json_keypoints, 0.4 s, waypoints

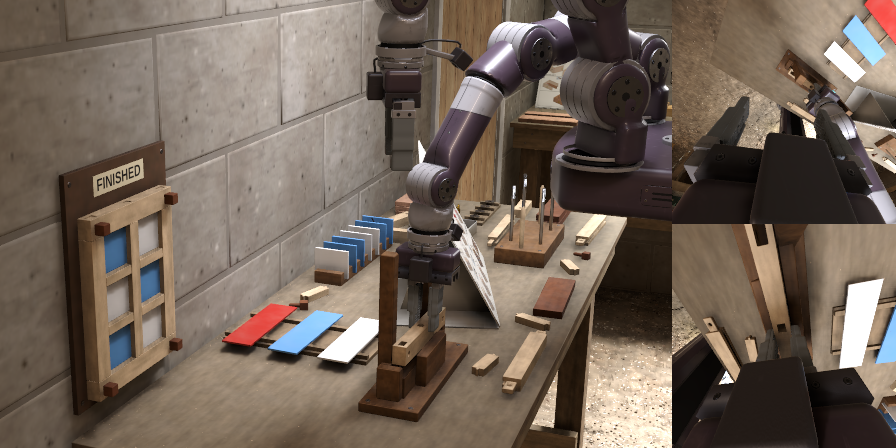R 309 256 96, 1 4 -100, 100 -1 1, 21. L 312 404 400, 0 0 -100, 40 -92 0, 94. Base. Camera -136 1790 710, 35 -90 -27, -93 -37 1
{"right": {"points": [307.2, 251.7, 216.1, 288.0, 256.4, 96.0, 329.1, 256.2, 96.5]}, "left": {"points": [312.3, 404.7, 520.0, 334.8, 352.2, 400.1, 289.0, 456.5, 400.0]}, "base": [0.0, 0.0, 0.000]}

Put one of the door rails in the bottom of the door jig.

{"right": {"points": [306.7, 259.5, 203.5, 291.9, 258.4, 83.2, 325.1, 258.0, 83.7]}, "left": {"points": [312.2, 404.6, 520.2, 334.7, 352.0, 400.3, 288.9, 456.4, 400.1]}}
